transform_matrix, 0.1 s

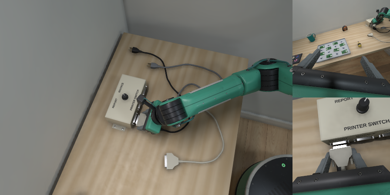R 533 -695 28, 35 -40 -85, -75 -66 0, 54. L 515 71 340, 52 -76 -39, -85 -40 -35, 110. Camera 642 -414 875, -18 -39 -90, -85 52 -5
right matrix: 0.558 -0.754 0.348 0.533 -0.640 -0.657 -0.398 -0.695 0.528 0.000 -0.849 0.028; gripper: 0.054
left matrix: -0.103 -0.846 0.524 0.515 -0.516 -0.404 -0.755 0.071 0.850 -0.348 -0.395 0.340; gripper: 0.110

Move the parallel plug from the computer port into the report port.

right matrix: 0.557 -0.754 0.348 0.535 -0.641 -0.656 -0.398 -0.697 0.529 -0.001 -0.849 0.029; gripper: 0.044
left matrix: -0.104 -0.845 0.524 0.514 -0.515 -0.405 -0.755 0.071 0.851 -0.349 -0.393 0.339
